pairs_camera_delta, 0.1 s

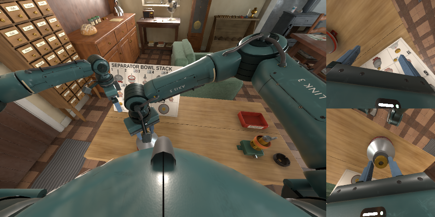R -72 104 452, 0 64 77, -85 41 -34, 42. L -247 -33 573, -1 64 77, -52 -66 55, 110. Base. Head 0 50. Camera 571, 0 -64 -77

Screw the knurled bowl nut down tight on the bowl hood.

R: position x=+0 y=+0 z=-1 rotation rx=+0.0 ry=-17.2 rz=-21.4 | L: position x=+0 y=+0 z=+0 | base forward=+0 left=+0 turn_left=+0.0
